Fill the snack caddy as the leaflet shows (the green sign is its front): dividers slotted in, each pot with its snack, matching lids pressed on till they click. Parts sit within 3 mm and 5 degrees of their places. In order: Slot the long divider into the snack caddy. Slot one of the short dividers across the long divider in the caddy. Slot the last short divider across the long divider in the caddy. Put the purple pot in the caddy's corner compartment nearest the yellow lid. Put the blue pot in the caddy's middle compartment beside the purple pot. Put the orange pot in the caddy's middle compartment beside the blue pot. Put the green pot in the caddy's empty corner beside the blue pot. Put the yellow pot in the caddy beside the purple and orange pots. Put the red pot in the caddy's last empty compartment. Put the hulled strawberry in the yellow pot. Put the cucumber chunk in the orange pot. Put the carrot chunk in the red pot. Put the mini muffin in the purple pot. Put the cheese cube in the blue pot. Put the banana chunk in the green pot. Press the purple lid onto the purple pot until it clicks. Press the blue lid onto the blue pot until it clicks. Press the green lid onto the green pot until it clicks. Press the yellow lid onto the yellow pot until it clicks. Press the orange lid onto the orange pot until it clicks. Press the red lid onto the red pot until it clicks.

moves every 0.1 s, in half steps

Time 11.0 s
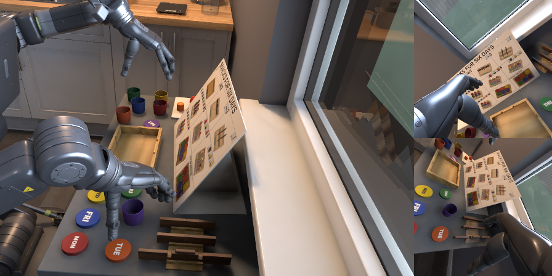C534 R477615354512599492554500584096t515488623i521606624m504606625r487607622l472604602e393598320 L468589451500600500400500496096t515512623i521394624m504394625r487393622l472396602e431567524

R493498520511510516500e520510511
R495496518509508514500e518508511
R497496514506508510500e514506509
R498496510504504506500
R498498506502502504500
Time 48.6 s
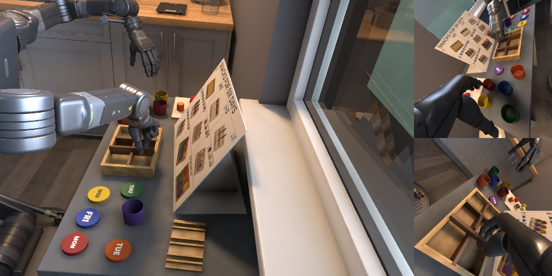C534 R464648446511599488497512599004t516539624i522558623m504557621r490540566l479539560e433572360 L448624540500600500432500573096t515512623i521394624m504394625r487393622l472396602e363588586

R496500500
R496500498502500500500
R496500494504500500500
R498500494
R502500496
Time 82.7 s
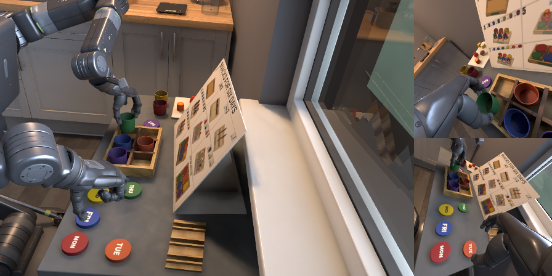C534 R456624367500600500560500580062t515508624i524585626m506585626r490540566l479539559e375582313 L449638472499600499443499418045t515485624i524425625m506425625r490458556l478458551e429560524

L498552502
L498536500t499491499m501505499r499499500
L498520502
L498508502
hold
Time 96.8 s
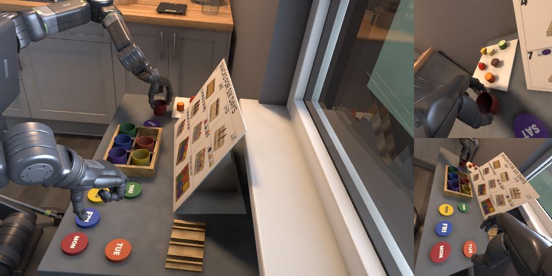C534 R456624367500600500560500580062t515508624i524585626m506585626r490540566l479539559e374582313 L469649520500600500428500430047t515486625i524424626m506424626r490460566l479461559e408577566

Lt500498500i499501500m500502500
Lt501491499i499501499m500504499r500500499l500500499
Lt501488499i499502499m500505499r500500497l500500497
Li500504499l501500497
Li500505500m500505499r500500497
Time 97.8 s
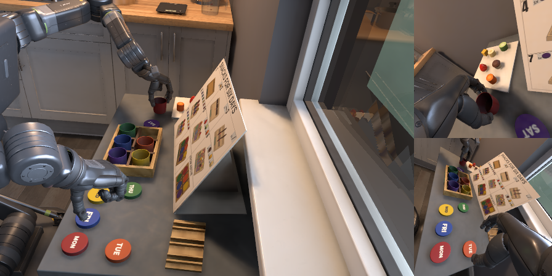C534 R456624367500600500560500580062t515508624i524585626m506585626r490540566l479539559e374582313 L469645520500600499428500430045t515485624i524425626m506425626r490460560l479460554e408576566

L495462440e534472461
L494466416e548476444
L492470400r500499498l500499498e555480434
L492472396e557484424
L490474396e553484420
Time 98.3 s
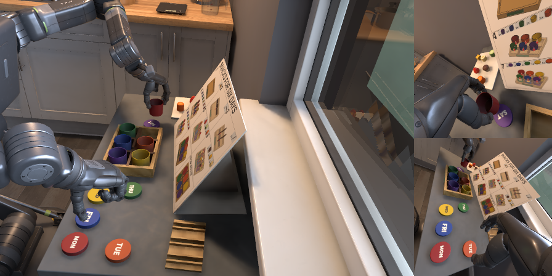C534 R456624367500600500560500580062t515508624i524585626m506585626r490540566l479539559e374582313 L468638500500600500428500430045t515485624i524425626m506425626r490458557l478459551e419570553

L490476398r500499499e550486414
L490478399e544488416
L492482410e535490423
L493488426
L494496444
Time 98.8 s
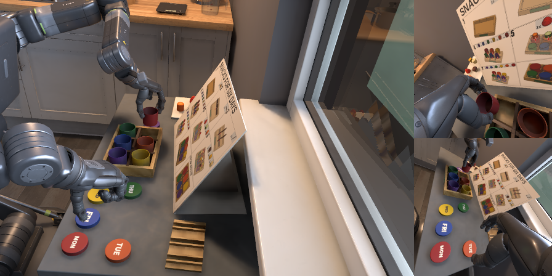C534 R456624367500600500560500580062t515508624i524585626m506585626r490540566l479539559e374582313 L466633476500600500428500430045t515485624i524425626m506425626r490458556l478458551e428567534

L496500464
L497500484498500500500
hold
hold
hold
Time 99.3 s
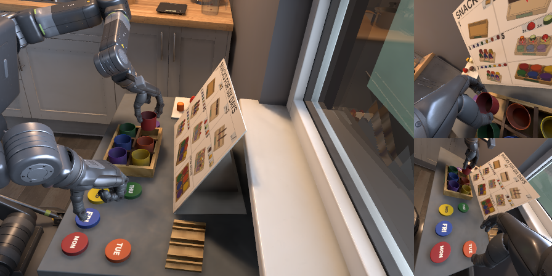C534 R456624367500600500560500580062t515508624i524585626m506585626r490540566l479539559e374582313 L466633471500600499428499430045t515485624i524425626m506425626r490458556l478458551e430568529

hold
hold
L500524504498500502500
L500548504494500504500
L498560504
L498550504
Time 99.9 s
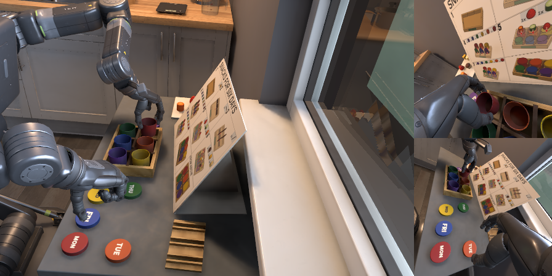C534 R456624367500600500560500580062t515508624i524585626m506585626r490540566l479539559e374582313 L466641472498600497428496430045t515485624i524425626m506425626r490458556l478458551e431573530

L498534502
L498522502e504508490
hold
hold
hold
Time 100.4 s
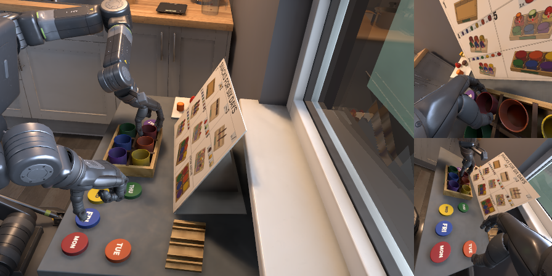C534 R456624367500600500560500580062t515508624i524585626m506585626r490540566l479539559e374583313 L466646472498600497428496430045t515485624i524425626m506425626r490458556l478458551e432575530

hold
hold
Lt499491499
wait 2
Lt500495499i500502499m500503499
L498500504500498500500t501500500i500499500m500501500
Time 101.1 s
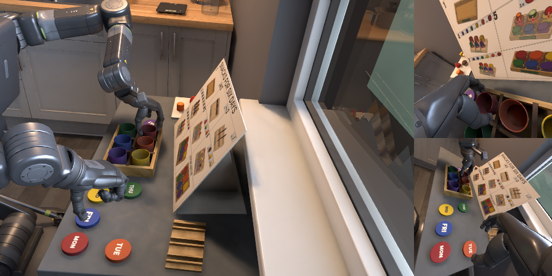C534 R456624367500600500560500580062t515508624i524585626m506585626r490540566l479539559e374583313 L466646472498600497428496430045t514485624i524425626m506425626r490458556l478458551e432575530

Lt501501500m500499500
L498498502t501501500i500498500m500498500
Lt500502500i500498500m500497500
L498494502t500503500i500497500m500497500
L498480502t500506500i500491500m500491500r500500503l500501503
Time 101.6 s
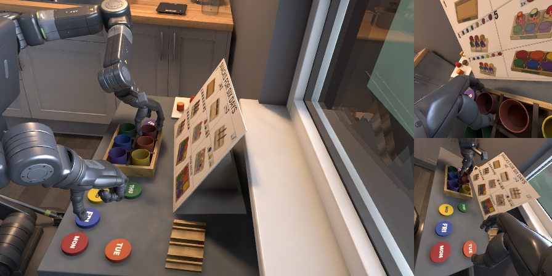C534 R456624367500600500560500580062t515508624i524585626m506585626r490540566l479539559e374583313 L466646472498600497429496430051t515488624i524422626m506422626r490458556l478458551e432575530

L498464502500502500500t500504500m500493500r500501504
L498458500t500502500i500495500r500502507l501502506
L498462502l500501504
L500476502r500500504l500500503
L500488502r500500502l500500502
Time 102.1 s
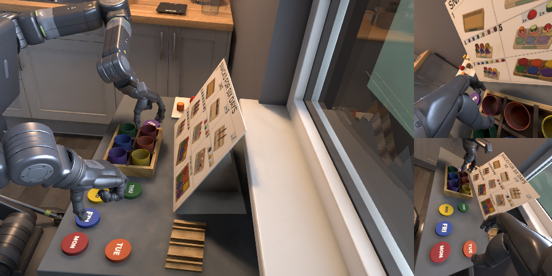C534 R456624367500600500560500580062t515508624i524585626m506585626r490540566l479539559e374583313 L466639472498600497428497430062t515492624i524415626m506415626r490459563l478460557e431571531

Lt500499500r500500502
hold
Lr500500501l501500501
Lt500501500i499499500m500501499
Lt500505501i497494501m499512496
Lt500512500i494487500m499530481
Lt501517499i494483498m500535464
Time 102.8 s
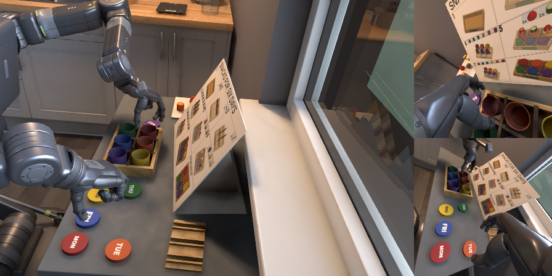C534 R456624367500600500560500580062t515508624i524585626m506585626r490540566l479539559e374583313 L466639472498600497428496430063t515497625i521408627m505430619r490459566l479461559e431571530

Lt500515498i494487497m501527460l500500501
Lm501512473
Lt500504499
Lm500501494
Lm500499496
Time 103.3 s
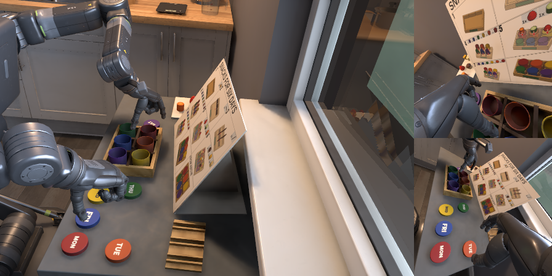C534 R456624367500600500560500580062t515508624i524585626m506585626r490540566l479539559e374583313 L466639472498600497428496430071t515512623i515395624m506457577r490459566l479461560e431571530

Lm500499497
hold
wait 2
L507500520t500492502i500510502
L518500543t500486502i500515502
L531502567t500485501i500516501e480496549
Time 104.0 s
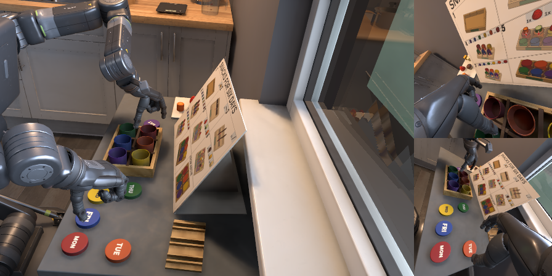C534 R456624367500600500560500580062t515508624i524585626m506585626r490540566l479539559e374583313 L467639475498600497428496430060t515505625i515404625m506456575r490459566l479461560e430572533

L539504584502500498500t500489500i500512500
L546504596t500491500i500511500
L550504604t500489500i500512500
L553504608502500498500t500489500i500505500e468504557
L553506608t500491500i500505500
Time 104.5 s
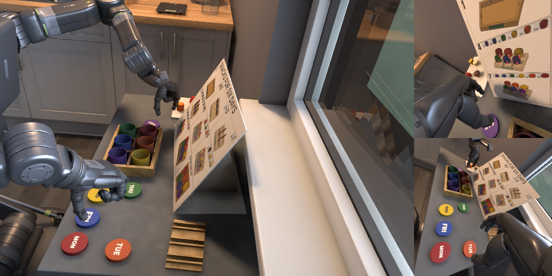C534 R456624367500600500560500580062t515508624i524585626m506585626r490540566l479539559e374583313 L479640498498600498428497430033t515487625i515423625m506456575r490459566l479461560e422572548

L553504608502500496500t500499500i500505500m500500499l500500499
L551504608i500502500m501500500l500501500
L551504608t500501500i500501500
L552506606502500498500t500494499i500504499m500500499l500500499e479508527
L548508600t500498500i500499500m499500500l500499500e485508519
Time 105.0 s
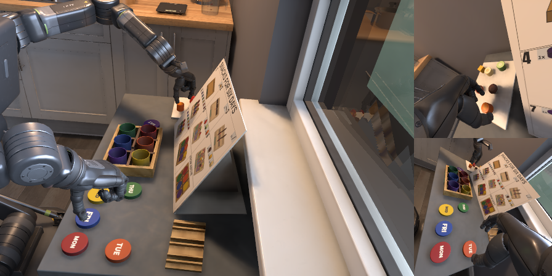C534 R456624367500600500560500580062t515508624i524585626m506585626r490540566l479539559e374582313 L492642524499600499428499430027t515484625i515426625m507456574r490459566l479461559e416575558

L542508590502500496500t500498500e489506514
L533510569m500500501l500500501e494512510
L524512551
L511508528
hold
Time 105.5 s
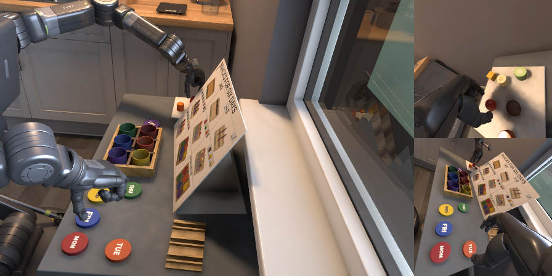C534 R456624367500600500560500580062t515508624i524585626m506585626r490540566l479539559e374583313 L500645540500600500428500430027t515482625i515424626m506456574r490459566l478461560e414578560

hold
L498498498
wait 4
L498498500
hold
hold
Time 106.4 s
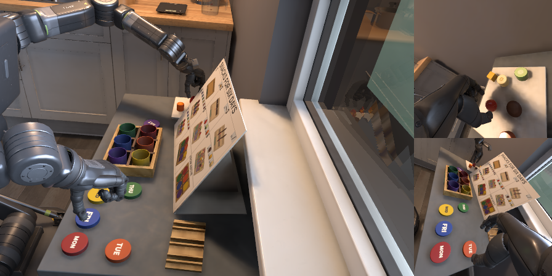C534 R456624367500600500560500580062t515508624i524585626m506585626r490540566l479539559e374583313 L500645540501600500428501430027t515482625i515424626m506456574r490459566l478461560e414578560

L500522500502498500500t500494500i500505500
L500542500
L498544500t500494500i500505500
L498524502t500495500i500505500
L498508502t500495500i500505500
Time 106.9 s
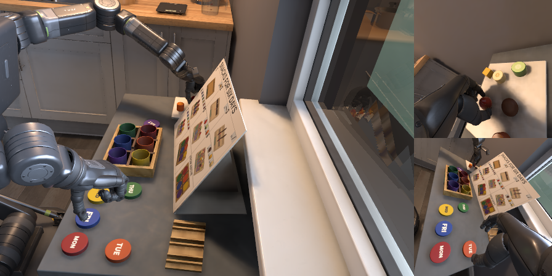C534 R457624367500600500560500580062t515508624i524585626m506585626r490540566l479539559e374583313 L500652540501600501429501430017t515475625i516430626m506456574r490459566l478461560e415581559

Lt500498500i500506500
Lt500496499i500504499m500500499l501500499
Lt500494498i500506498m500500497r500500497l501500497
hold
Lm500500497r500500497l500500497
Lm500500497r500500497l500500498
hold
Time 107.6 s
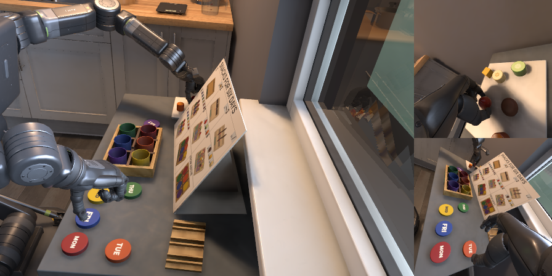C534 R456624367500600500560500580062t515508624i524585626m506585626r490540566l479539559e374583313 L500652540501600501429501430015t515474624i515432625m506456571r490460562l479461556e415581559

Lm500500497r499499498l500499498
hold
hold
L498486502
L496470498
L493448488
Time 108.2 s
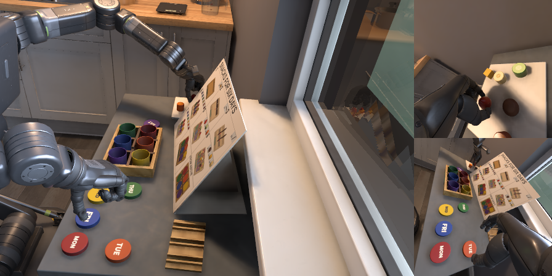C534 R457624367500600500560500580062t515508624i524585626m506585626r490540566l479539559e374583313 L500649539501600501429501430015t515474624i515432625m506456567r490459560l478460554e415580559

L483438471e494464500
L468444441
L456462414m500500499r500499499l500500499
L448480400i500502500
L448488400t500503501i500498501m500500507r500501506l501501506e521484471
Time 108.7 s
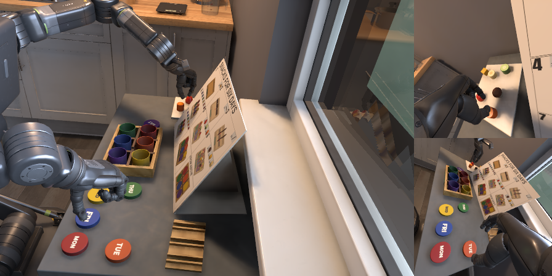C534 R456624367500600500560500580062t515508624i524585626m506585626r490540566l479539559e374582313 L491640522501600501429502430007t515469623i515437624m507456567r490458559l478460554e416574558

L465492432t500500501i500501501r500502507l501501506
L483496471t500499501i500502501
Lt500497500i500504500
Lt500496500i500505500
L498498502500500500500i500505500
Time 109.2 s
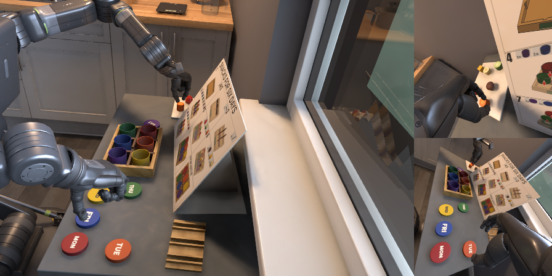C534 R456624367500600500560500580062t515508624i524585626m506585626r490540566l479539559e374583313 L488639516501600501429502430003t515467624i516440625m507456574r490460566l479461560e418572555

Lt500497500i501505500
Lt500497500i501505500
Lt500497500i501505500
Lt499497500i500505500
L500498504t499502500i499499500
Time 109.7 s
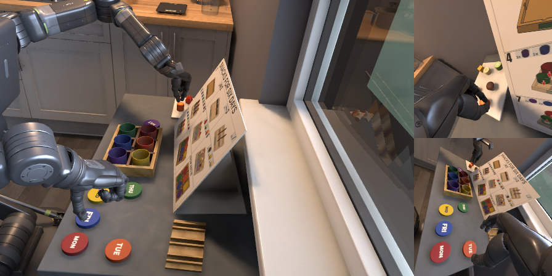C534 R456624367500600500560500580062t515508624i524585626m506585626r490540566l479539559e374583313 L488639516501600502429502430000t515462624i516447626m507456574r490460566l479461560e418572555

L503500518t500508500i499489499
L510504538t500514500i498481500
L515508561t500516500i499479499
L521512577i500487499
L525514583e477508527
